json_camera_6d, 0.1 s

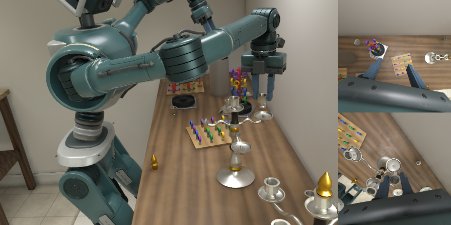R 266 -49 896, 10 90 41, 85 14 -51, 29. L 177 -302 1236, 49 84 25, -29 42 -86, 68. Base. Camera 1439, -10 -91 -41
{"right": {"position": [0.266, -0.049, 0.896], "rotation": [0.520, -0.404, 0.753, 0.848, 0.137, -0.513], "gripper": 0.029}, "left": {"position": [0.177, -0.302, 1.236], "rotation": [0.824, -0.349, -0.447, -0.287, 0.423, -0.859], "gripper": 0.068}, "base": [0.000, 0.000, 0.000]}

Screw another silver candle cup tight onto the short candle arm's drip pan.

{"right": {"position": [0.267, -0.036, 0.901], "rotation": [0.521, -0.406, 0.751, 0.847, 0.136, -0.514], "gripper": 0.000}, "left": {"position": [0.177, -0.302, 1.236], "rotation": [0.824, -0.349, -0.447, -0.287, 0.423, -0.859], "gripper": 0.068}, "base": [0.000, 0.000, 0.000]}
